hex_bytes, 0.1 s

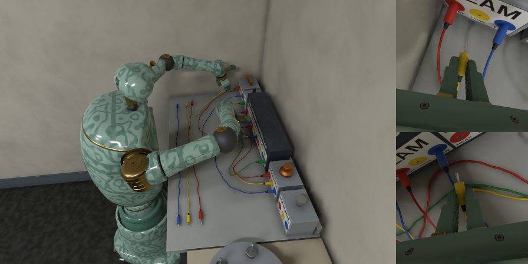R 156 904 922, 38 92 12, -13 18 -98, 11. L 133 906 1347, 34 90 27, 26 18 -95, 11. Base. Camera 989, -5 68 73, 100 7 0

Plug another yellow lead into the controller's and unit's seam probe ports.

83471C8A88657EE74EFFF8537FB87D7C28118D6FFF800800800
